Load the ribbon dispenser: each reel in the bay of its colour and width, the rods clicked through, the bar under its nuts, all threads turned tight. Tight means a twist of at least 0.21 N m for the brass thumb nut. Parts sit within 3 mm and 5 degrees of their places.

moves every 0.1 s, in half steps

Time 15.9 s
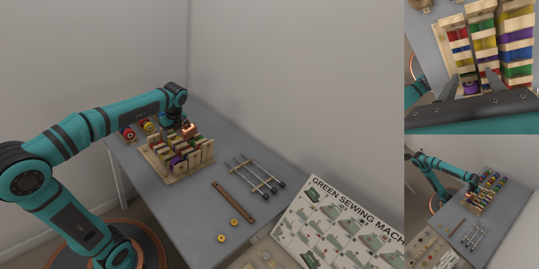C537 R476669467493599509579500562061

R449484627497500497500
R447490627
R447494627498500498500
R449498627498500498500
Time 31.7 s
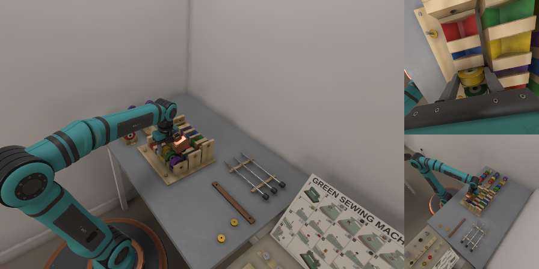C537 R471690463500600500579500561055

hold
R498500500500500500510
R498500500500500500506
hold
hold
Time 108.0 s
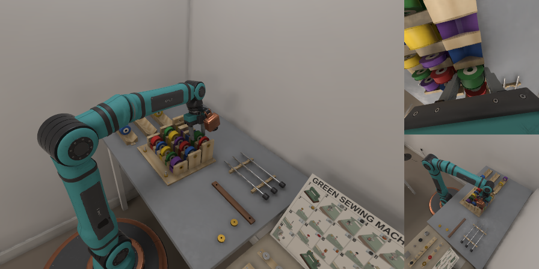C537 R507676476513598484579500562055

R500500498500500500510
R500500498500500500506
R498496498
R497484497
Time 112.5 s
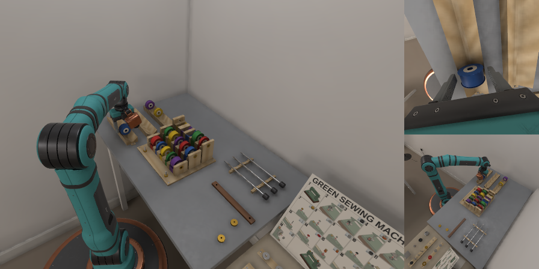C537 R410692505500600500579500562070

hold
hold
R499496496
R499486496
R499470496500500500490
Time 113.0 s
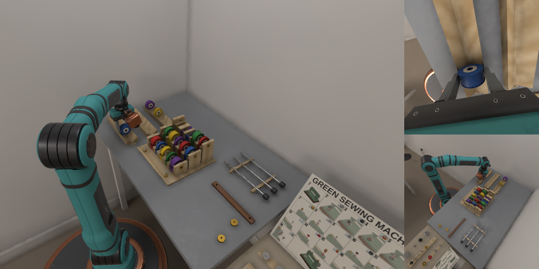C537 R410692505500600500579500562055

R500444498
R503424497
R529414491
R558420485
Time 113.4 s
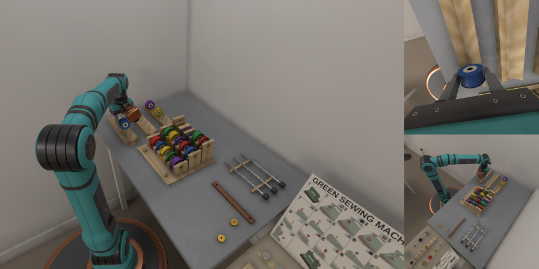C537 R411681505500600500579500562055

R592434479
R613448474
R626460469
R632468468
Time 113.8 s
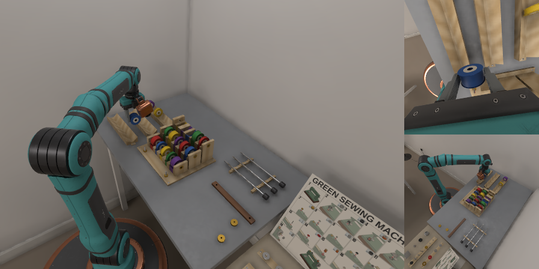C537 R429672501499600500579501562055

R634472467
R635476469
R635478469
R634482467
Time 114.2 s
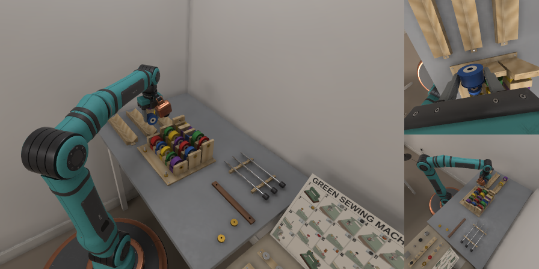C537 R451668496499600500579501562055

R634482467
R636484467
R636484469
R636486469
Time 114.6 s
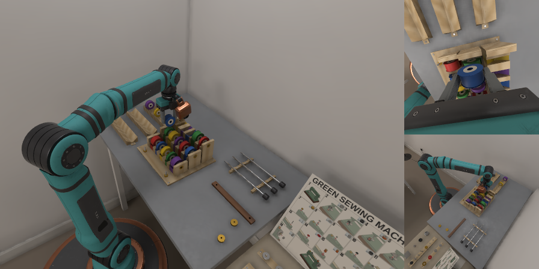C537 R474665491499600500579501562055

R633488470
R624492470
R601504475
R574514481
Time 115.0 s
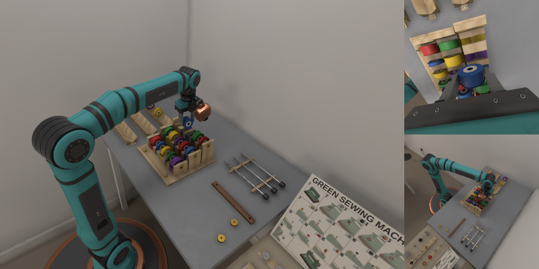C537 R495664487499600500579501562055

R541520489
R519522494
hold
R500506498
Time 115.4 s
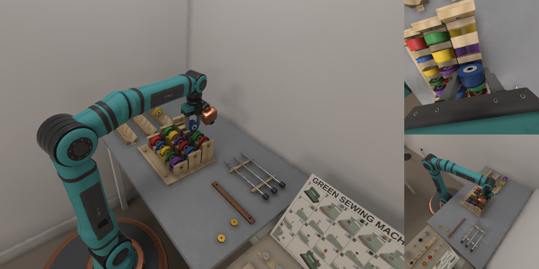C537 R500667486500600500579500562055

hold
hold
R500510498
R500524498
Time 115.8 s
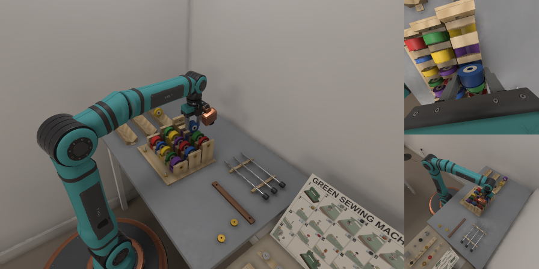C537 R500669486500600500579500562055

R498534498
R497538497
R497532497
R499524496
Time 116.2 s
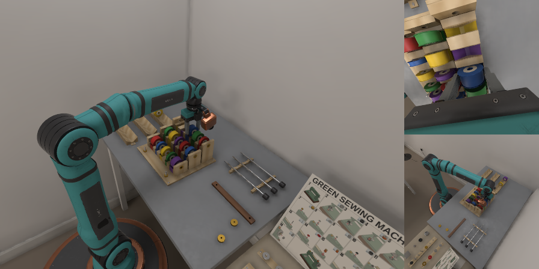C537 R500675486500600500579500562055

R500514498
hold
hold
hold
R498498498500500500510
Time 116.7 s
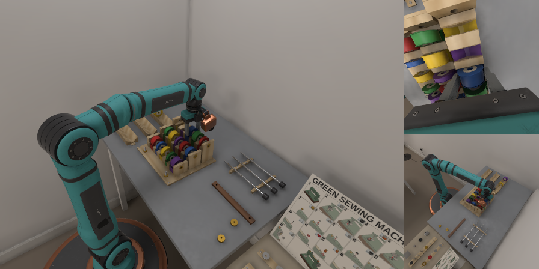C537 R500676486500600500579500562055

R498498498500500500506
hold
hold
R499492496
R499480496
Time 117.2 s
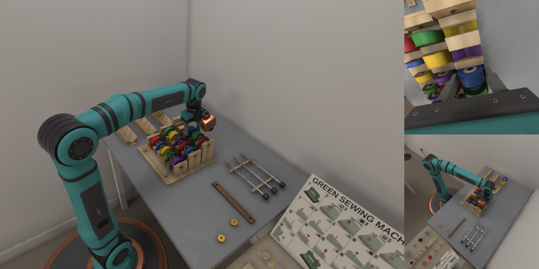C537 R500676486500600500579500562061

R500460498
R498434498
R490424509
R475426526
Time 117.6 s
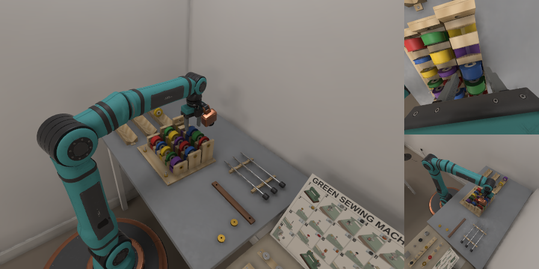C537 R500668486500600500579500562061

R455446553502500500500
R436468578502500502500
R423490593505500503500
R416504601505500505500
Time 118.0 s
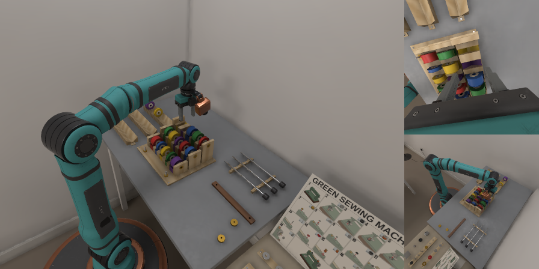C537 R491661497500600501579500562061

R414514602505500505500
R414520602505500505500
R414522602505500505500
R415524604505500505500
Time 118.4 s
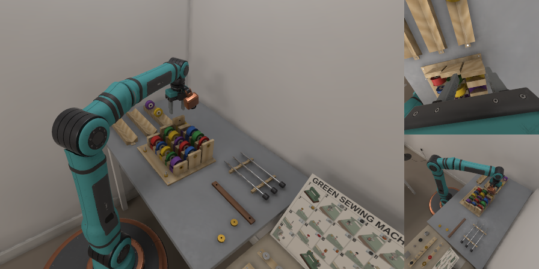C537 R477664515498600503579500562061

R412524602505500505511
R414524602507500503500
R414524602507500503500
R414524602505500503500
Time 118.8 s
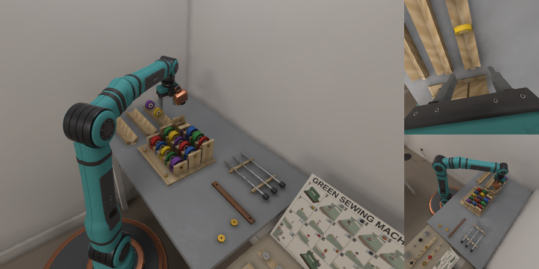C537 R463668532496600506579500561072

R415524604505500505500
R415524604505500505500
R415526604505500505500
R416526601507500505500
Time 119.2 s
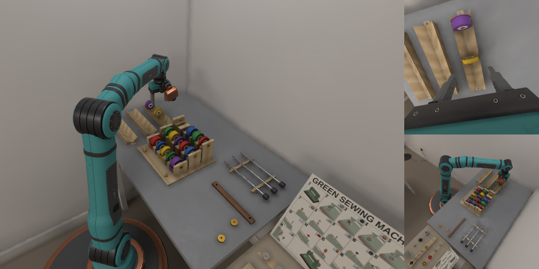C537 R449673550494600508579500561072

R419524596
R427524586505500505500
R437522576505500503500
R447522563
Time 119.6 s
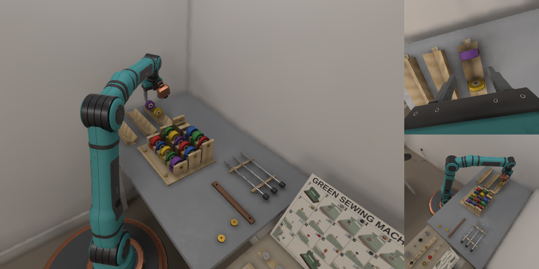C537 R436677565492599510579500562072

R459520546
R475518526
R490514510
hold
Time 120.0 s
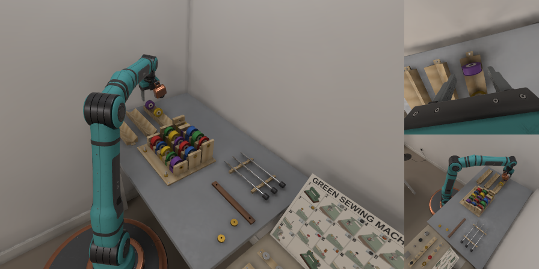C537 R432681571492599511579500562072

hold
hold
hold
R500508498
R500522498
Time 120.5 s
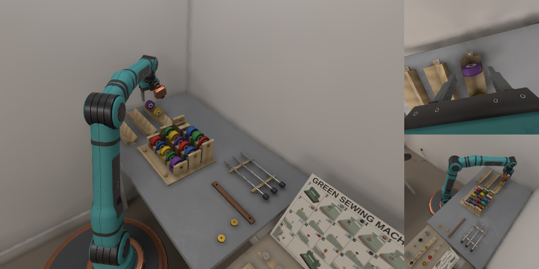C537 R431682572492599511579500562072

R500542498
R497552497
R497548497
R497534497
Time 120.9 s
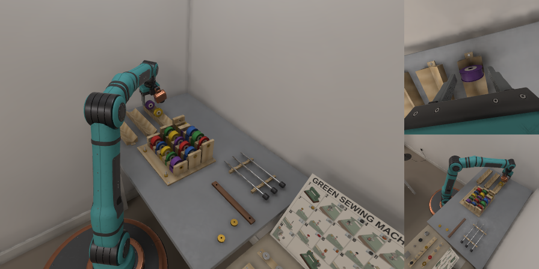C537 R431689571492599511579500562072

hold
R500506498
hold
R500498498500500500476
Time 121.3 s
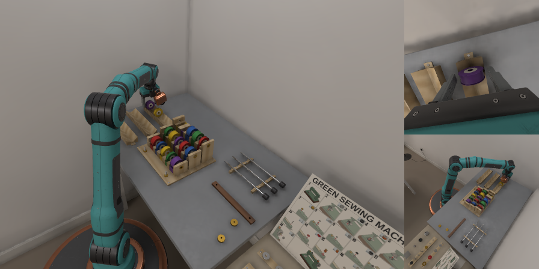C537 R431692571492599511579500562072

hold
hold
hold
R500494498
R500486498
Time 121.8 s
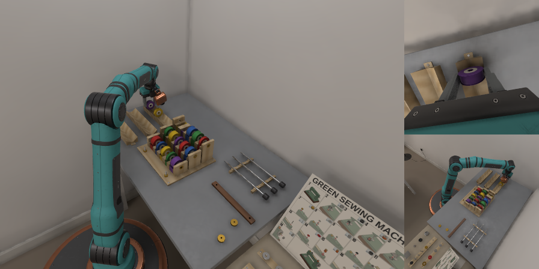C537 R431692571492599511579500562055

R500472498500500500490
R499444496
R502420491
R515402476
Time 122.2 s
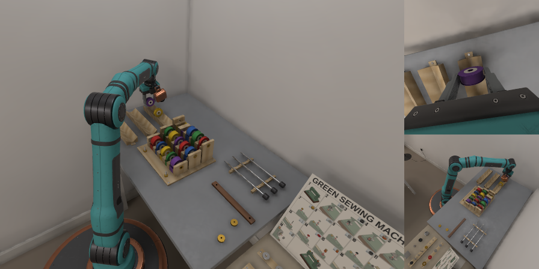C537 R432685571492599511579500562055

R533396456
R552408433
R565426415
R572448403
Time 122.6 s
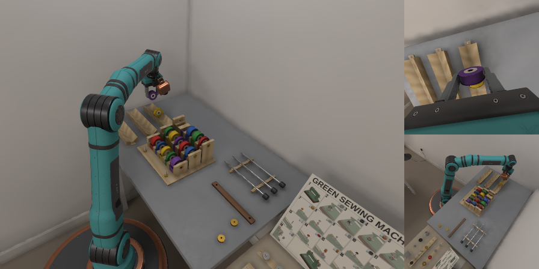C537 R438671564491599511579500562055

R577464398
R581474395
R581480395
R580484393
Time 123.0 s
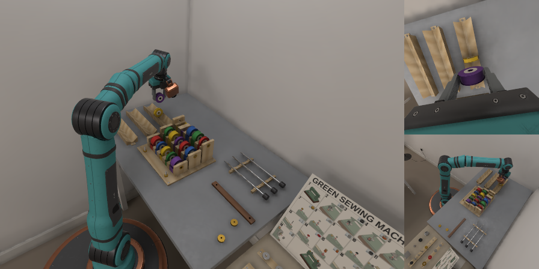C537 R453665545491599511579500562055

R580484393
R582484393
R583484395
R583486395
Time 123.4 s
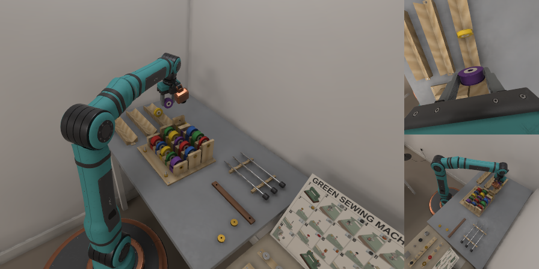C537 R466663528491599511579500562055

R583486395
R582488393
R582490393
R581496395
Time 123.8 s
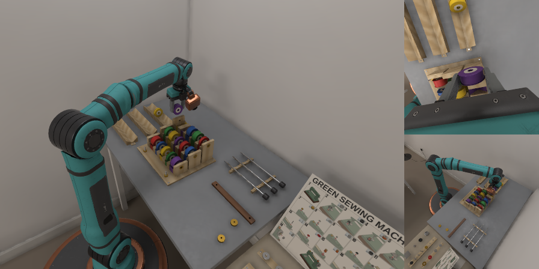C537 R481661510491599511579500562055

R576506401
R560520421
R542534443
R524534470
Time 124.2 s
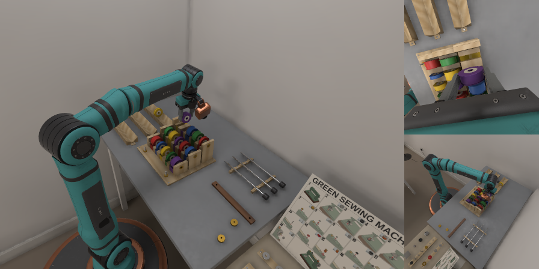C537 R491664496491599511579500562055

R511526485
R501514494
hold
hold
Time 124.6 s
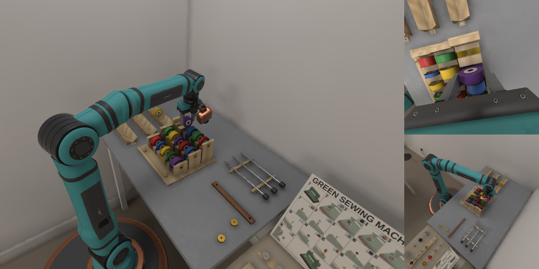C537 R493668495491599511579500562055

hold
R500510498
R500522498
R500536498
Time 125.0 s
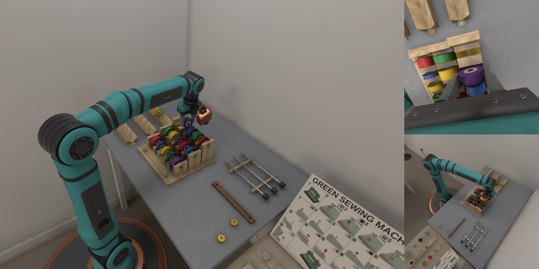C537 R493670495492599511579500562055

R500538498
R500534498
R500524498
R497514497
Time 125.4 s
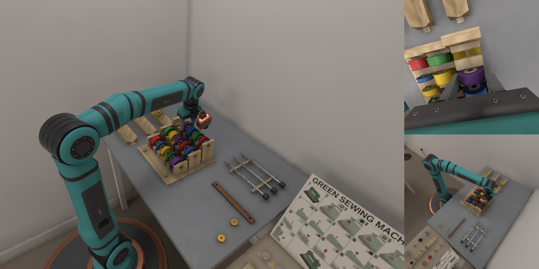C537 R493675495491599511579500562055

hold
hold
R500498498
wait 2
R500498498500500500510
R500498498500500500506
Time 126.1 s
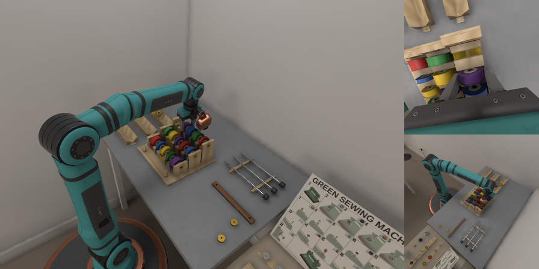C537 R493676495491599511579500562061

hold
hold
R498492498
R498480498
R498460498
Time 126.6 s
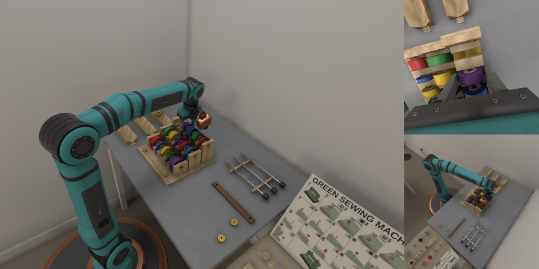C537 R493676495491599511579500562061

R499434496
R491422506
R477424524
R458446549500500498500
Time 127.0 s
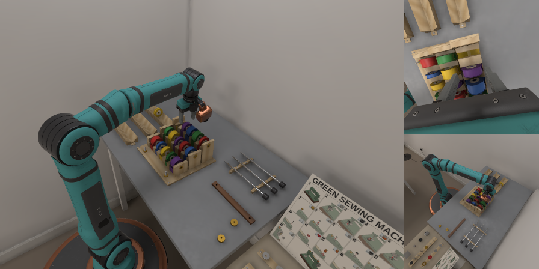C537 R492666495492599511579500562061

R438474571497500497500
R427500586495500495500
R421520594493500495500
R419530596
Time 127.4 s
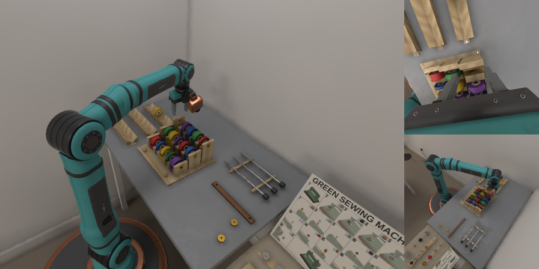C537 R481663510494600508579500561061

R417532597495500497500
R419534596495500497511
R419534594495500497500
R419536594495500497500
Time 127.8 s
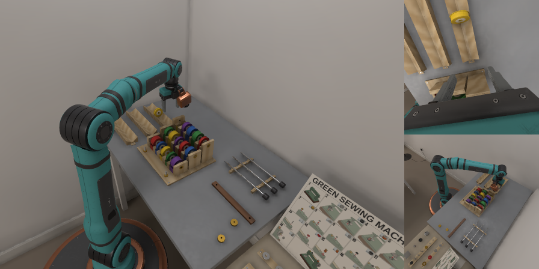C537 R469668524496600505579500561072

R419534594497500497500
R422534592495500497500
R429532584495500495500
R439530573
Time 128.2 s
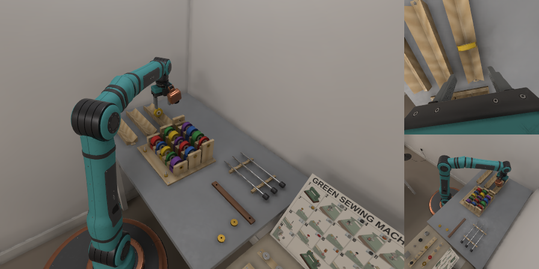C537 R455675542499600501579500561072

R448528559
R460526542
R479522523
R490514509
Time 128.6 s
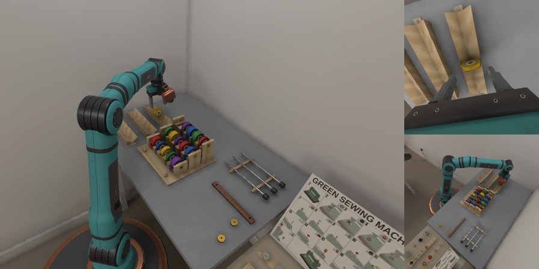C537 R448680551500600500579500562072

hold
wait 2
R500498498
hold
R500500498
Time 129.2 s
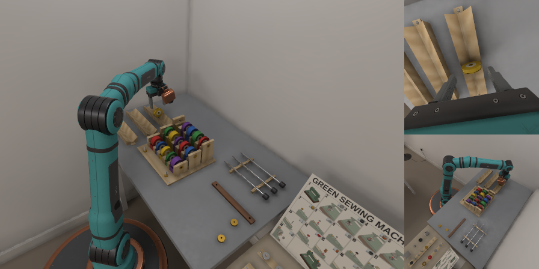C537 R448681551500600500579500561072

R499510496
R499522496
R497540497500498500500
R498552498
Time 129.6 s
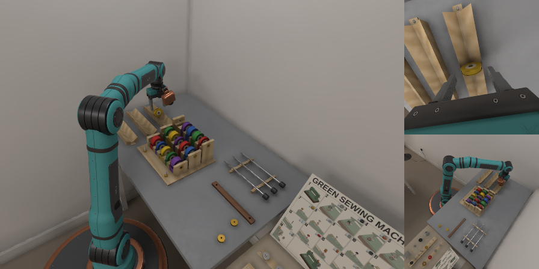C537 R448685551500600500579500562072

R498548498
R500536498
R499516496
hold
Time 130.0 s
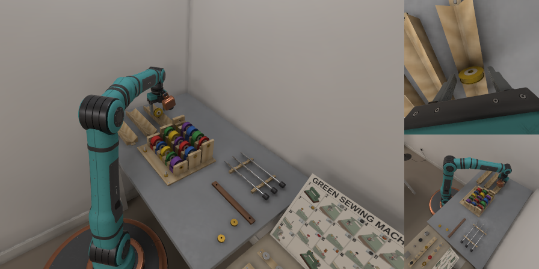C537 R448692551500600500578500562072

hold
hold
R498498498500500500476
hold
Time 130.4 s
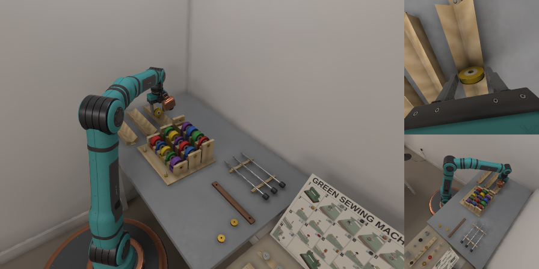C537 R448692551500600500578500562056

hold
R500498498
R500492498
R500480498
R499456496500500500490
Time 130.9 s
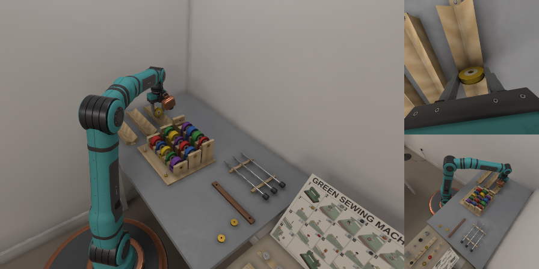C537 R448691551500600500578500562055

R499428496
R509408484
R526404463
R547410438
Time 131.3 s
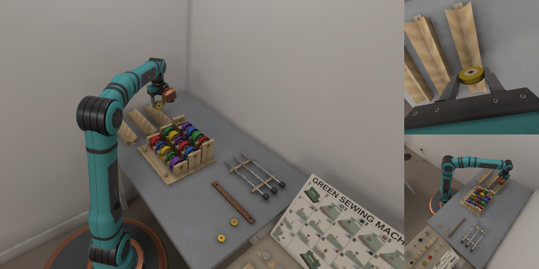C537 R450677548500600500578500562055

R565422417
R575436405
R580446400
R581454395
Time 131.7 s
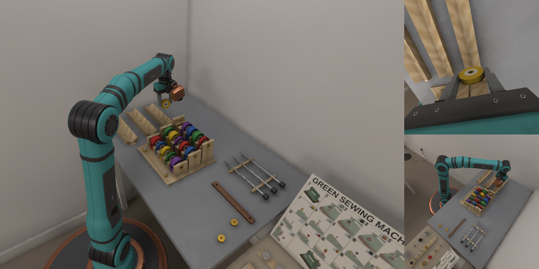C537 R463666532499600500578501562055

R582458393
R584462393500502498500
R586468392
R581478397
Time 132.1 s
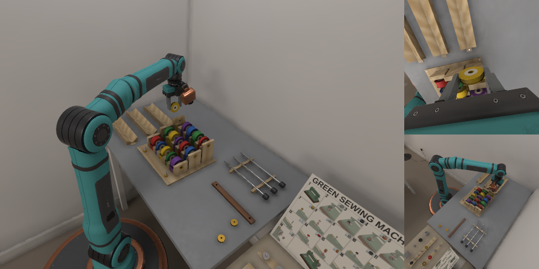C537 R477660515499600500579500562055

R573490407
R554512430
R531534458
R514546480
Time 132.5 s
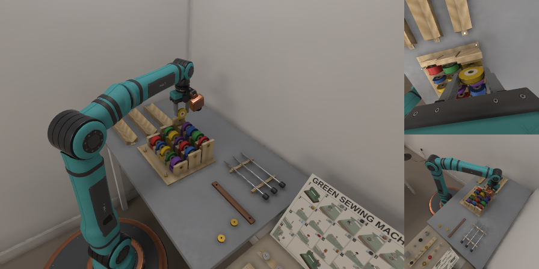C537 R485662504499600500579500561055

R503540493
R499524496
R499510496
hold
